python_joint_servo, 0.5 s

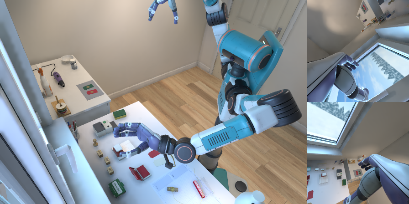R joints 154 -5 -104 37 -62 101 -139, 447 60 1620, 0 0 -100, 100 0 0, 93, tips 15 -10 122, 21 103 119, 4 105 123, -13 105 119, -28 101 98. L joints 6 134 -38 103 -88 -38 125, 513 566 1371, 87 50 0, -50 87 0, 69, tips 15 -5 122, 21 -90 122, 4 -90 123, -13 -90 120, -28 -91 104. Torso joints 507. Camera 366 976 1947, 8 -74 -66, -99 -15 5
right.servo_j([2.686, -0.080, -1.812, 0.650, -1.082, 1.766, -2.419])
right.gripper.move(0.093)
right.move_thumb(0.015, -0.010, 0.122)
right.move_index(0.021, 0.103, 0.119)
right.move_middle(0.004, 0.105, 0.123)
right.move_ring(-0.013, 0.105, 0.119)
right.move_little(-0.028, 0.101, 0.098)
left.servo_j([0.112, 2.336, -0.657, 1.794, -1.537, -0.669, 2.183])
left.gripper.move(0.069)
left.move_thumb(0.015, -0.005, 0.122)
left.move_index(0.021, -0.090, 0.122)
left.move_middle(0.004, -0.090, 0.123)
left.move_ring(-0.013, -0.090, 0.120)
left.move_little(-0.028, -0.091, 0.104)
torso.move(0.507)

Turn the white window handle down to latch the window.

right.servo_j([2.686, -0.079, -1.812, 0.651, -1.082, 1.766, -2.419])
left.servo_j([0.112, 2.338, -0.654, 1.793, -1.537, -0.668, 2.186])
left.gripper.move(0.070)
left.move_little(-0.028, -0.091, 0.103)
